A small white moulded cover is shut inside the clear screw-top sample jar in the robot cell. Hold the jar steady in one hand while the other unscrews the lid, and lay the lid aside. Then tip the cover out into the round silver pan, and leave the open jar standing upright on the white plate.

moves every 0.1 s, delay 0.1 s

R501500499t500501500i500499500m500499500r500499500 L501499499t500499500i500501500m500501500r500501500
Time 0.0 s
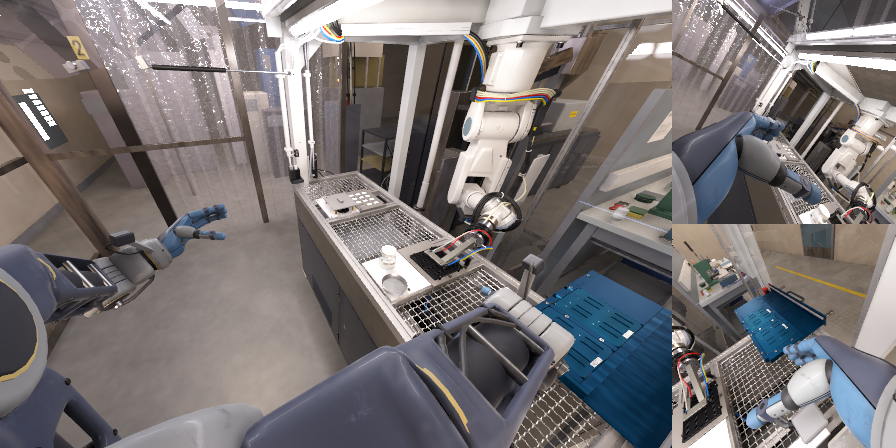C534 R584592316519550585583538459081t513490603i518589604m503590605r489590602e486537247 L438569355594502535534512407080t513510603i518411604m503411605r489410602e444529262

R504500504499499502500t500505501i500495501m500495500r500495500 L504502503
R509501511498498506500t500504501i500493501 L510506510500501501500
R514503521496496509500t500508501i500493501m500495500r500495500 L517511518499502502500
R518505529494495512500m500495500r500495500 L524515524499503502500
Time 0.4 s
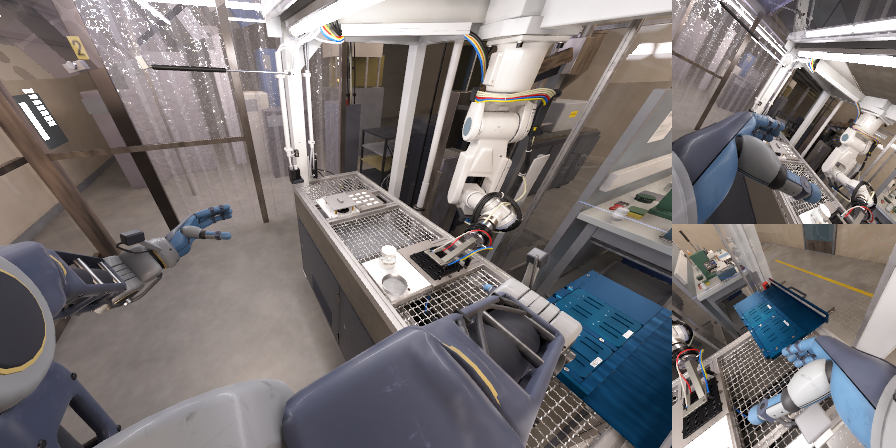C534 R587593321512554583581543460076t513494604i518582605m503585605r490585602e494534250 L441572360594504534533512406080t513509603i518412604m503411605r489411602e443530265

R519509536492494513500m500495500r500495500 L529519528498504502500
R519512541490494513500t500506501i500497500m500498500 L532522530498504502500
R516513544488494511500t501519500i500488500m500495500 L534523530498503502500
R512515544487495509500t500508500i500497500m500497500 L535525529498503502500
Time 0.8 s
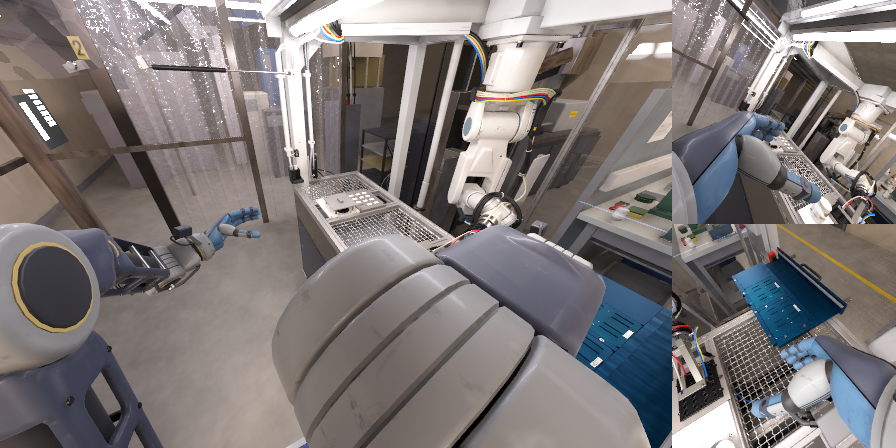C534 R594598339494566575576552460062t513504605i518577606m503580605r490580602e514527268 L455582373596507528527510404080t513509603i518412604m503411605r489411602e441533276

R507516544487495507500t500495499i500503500m500499500 L535525528499503503500
R503516545487495506500 L536525526499504503500
R499516545486495504500 L537525525498504502500
R495516545486495502500 L537526523498503502500
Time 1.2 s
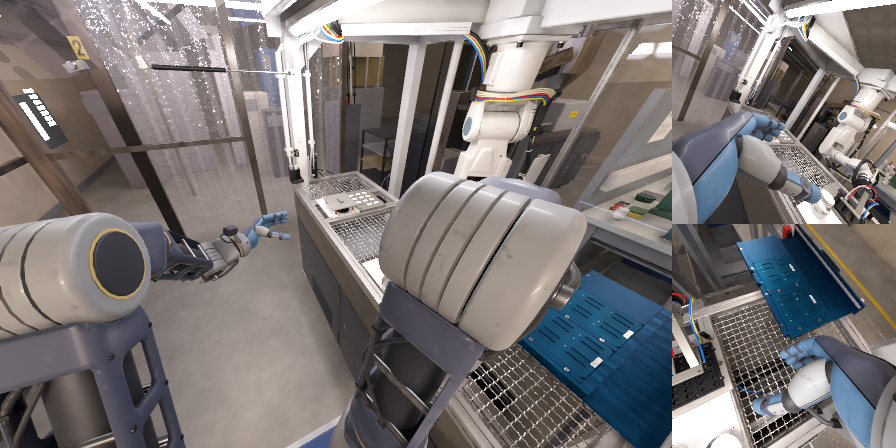C534 R596606358482579559574550455066t513500605i518579606m503579605r490580602e528529287 L470593384597511522521509403080t513509603i518412604m503411605r489411602e441539289

R490515544486494501500 L537527522498503502500
R486515543487494499500 L537528521499503503500
R483514542487495498500 L538528520499504503500
R479513541487495497500 L538528519498504502500
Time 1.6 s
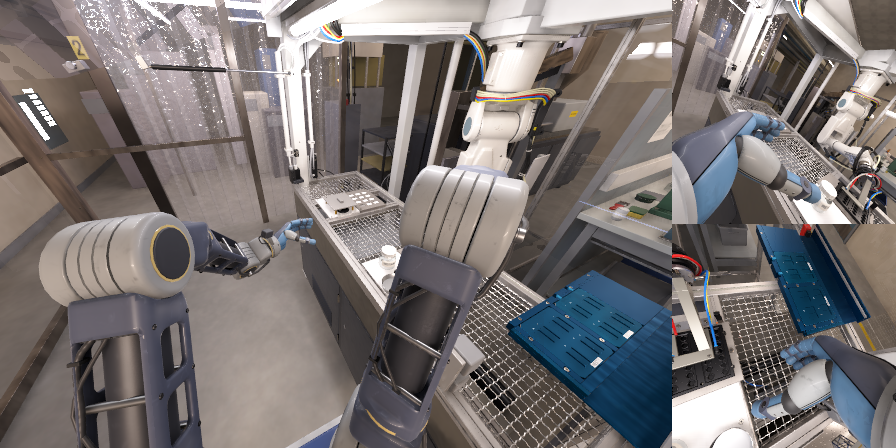C534 R590613376479589539578540452068t513499604i518580606m503579605r490580602e534534306 L487606394597515516515507401080t513509603i518412604m503411605r489411602e443547302

R476513540488494495500 L538528518498503502500
R473512538489494494500 L538529517498503503500
R469511536490494494500 L539529516498504503500
R467511534490493494500 L539529515498504503500
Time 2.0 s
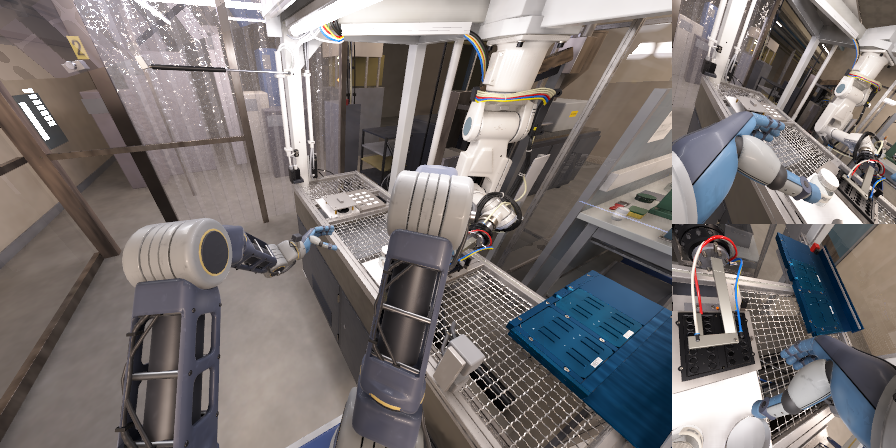C534 R579619393483596521585525453068t513499604i518580606m503579605r490580602e532542322 L503619401598519510509504401080t513509603i518412604m503411605r489411602e449557314

R464511531491493493500 L539529514498504503500
R462510529491494492500 L539530514498504502500
R462509526492494492500 L537529513498504502500
R464509523494494493500e484519523 L535527511499504503500
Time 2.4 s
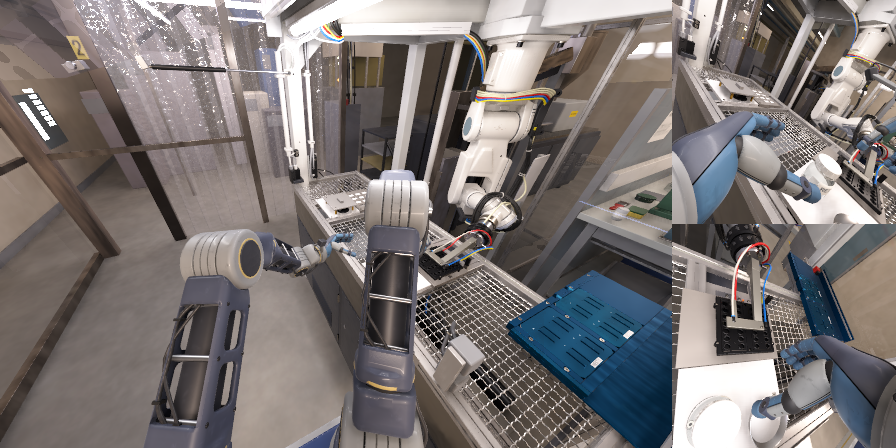C534 R563624406493600506591509459068t513499604i518580606m503579605r490580602e524550335 L520632408597523503503501400080t513509603i518412604m503411605r489411602e457569323

R469507517495495494500 L529522509499503502500
R475505512496496495500 L523517507499502502500
R484503507498497497500 L513510504
L506504500
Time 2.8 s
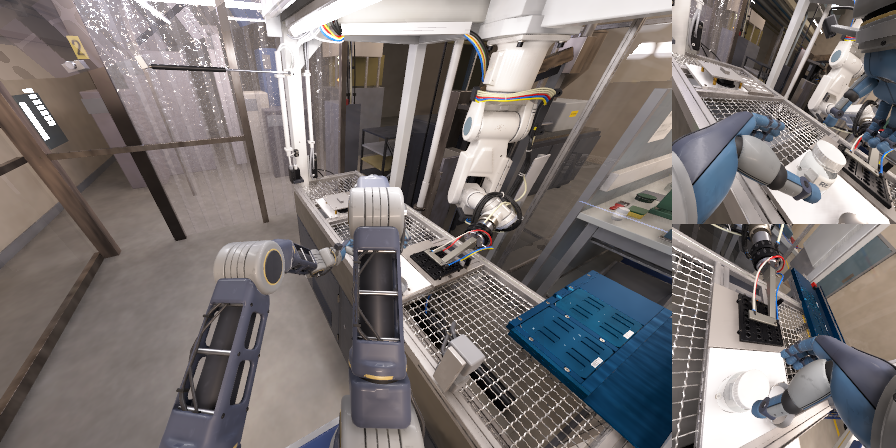C534 R553627412500600500594500465068t513499604i518580606m503579605r490580602e519556341 L530640411597526499499500400080t513509603i518412604m503411605r489411602e462578328

L501499499500500500500
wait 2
L499499499
hold
R500498498 L499498498
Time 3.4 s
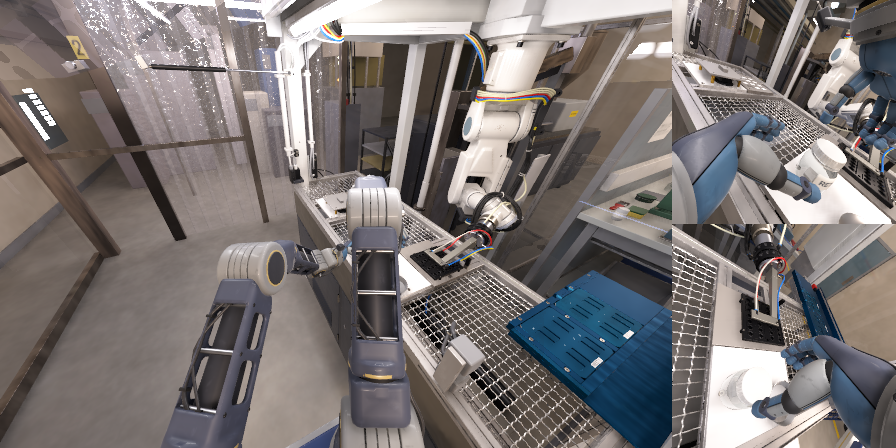C534 R553627412500600500594500465068t513499604i518580606m503579605r490580602e519556341 L530640411597526499499500400080t513509603i518412604m503411605r489411602e463578328

hold
R500498498
hold
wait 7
L506505499
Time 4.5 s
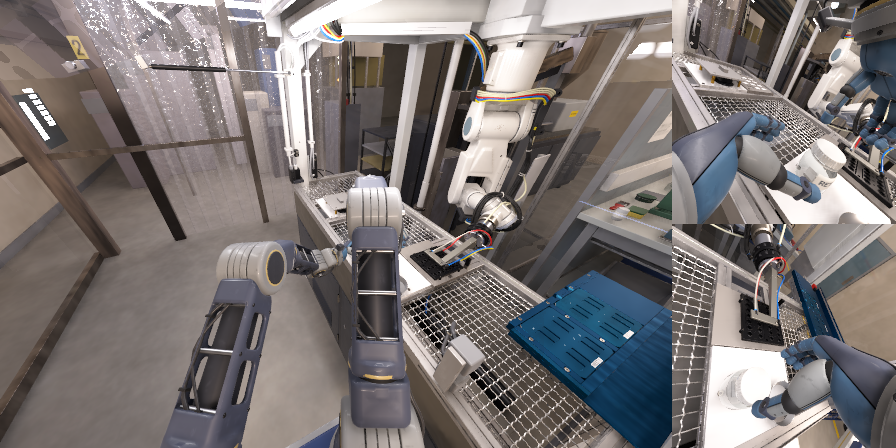C534 R553627411500600500594500465068t513499604i518580606m503579605r490580602e519556341 L530640411597526499499500400080t513509603i518412604m503411605r489411602e462578328

L514511499
L523515499
L529516500
L528513500
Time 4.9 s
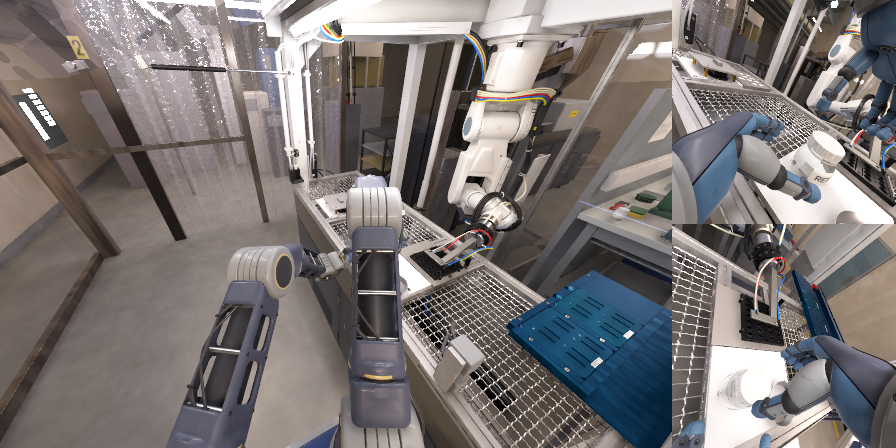C534 R553627411500600500594500465068t513499604i518580606m503579605r490580602e519556341 L539646411597526499499500400080t513509603i518412604m503411605r489411602e468584330

L525508499
L521504499
L518502499
L513500499
